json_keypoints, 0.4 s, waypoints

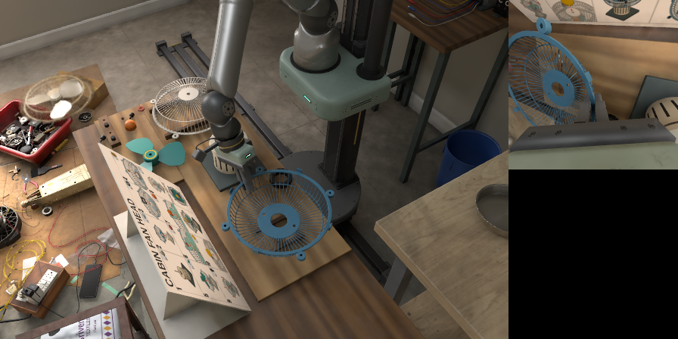R 480 363 921, -9 37 -93, 22 -90 -38, 7. Base. Camera 765 1011 1797, -28 -59 -76, -88 47 -4
{"arm": {"points": [491.3, 319.6, 1032.6, 477.4, 375.4, 926.5, 483.3, 351.5, 916.5]}, "base": [0.0, 0.0, 0.000]}

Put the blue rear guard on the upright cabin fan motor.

{"arm": {"points": [449.2, 205.7, 1138.2, 454.3, 260.5, 1031.1, 452.1, 241.8, 1023.4]}}
